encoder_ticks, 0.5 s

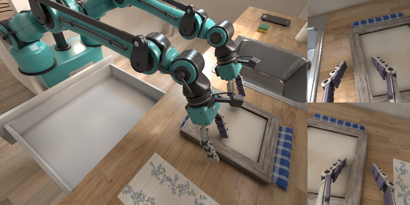R joints -6 65 94 -4 52 7, 934 -100 183, 61 0 -79, 0 -100 0, 79. L joints -3 64 95 -2 52 4, 934 132 183, 61 0 -79, 0 -100 1, 80. Torso joints 78. Camera 875 -398 592, -34 57 -75, 81 58 6
1980,2786,3122,1997,2640,2133,79,2009,2777,3131,2020,2639,2099,80,78

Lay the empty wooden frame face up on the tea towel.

1977,2685,3154,1993,2640,2138,80,2007,2679,3159,2020,2639,2101,80,78
